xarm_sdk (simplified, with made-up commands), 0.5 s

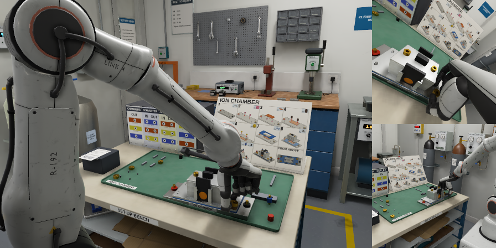R 535 -175 27, 0 0 -100, 99 -14 0, 13, tips 23 42 155, 26 89 156, 9 62 99, -14 57 86, -31 57 78. Base. Camera -168 -343 491, 88 40 -27, 40 -91 -3
arm.set_servo_cartesian([535.1, -175.4, 27.3, -179.8, -0.1, 82.2])
arm.set_gripper_position(80)
arm.move_thumb(23.4, 41.5, 155.0)
arm.move_index(25.6, 88.9, 156.2)
arm.move_middle(8.8, 62.3, 98.5)
arm.move_ring(-14.1, 57.5, 86.2)
arm.move_little(-30.9, 56.7, 78.4)
base.move(0.0, 0.0, 0.0)

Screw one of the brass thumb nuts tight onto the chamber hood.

arm.set_servo_cartesian([531.7, -196.6, 27.3, -180.1, 0.0, 82.8])
arm.set_gripper_position(63)
arm.move_thumb(24.0, 44.6, 154.6)
arm.move_index(24.6, 88.9, 156.2)
arm.move_middle(8.8, 62.3, 103.5)
arm.move_ring(-14.0, 57.8, 89.9)
arm.move_little(-29.8, 55.8, 82.7)
base.move(0.1, 0.0, 0.0)
